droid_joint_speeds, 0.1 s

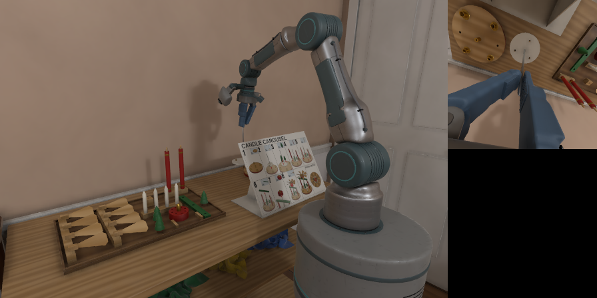R joints 2 20 90 3 61 -13, 616 -12 309, 16 4 -99, -17 99 1, 5. Torso joints 154. Base. Camera -388 686 507, 83 -49 -25, -51 -86 0

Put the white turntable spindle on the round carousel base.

[0.37, 0.24, -0.31, 0.01, -0.03, -0.19, 1.00, 0.000, 0.000, 0.000, 0.00]
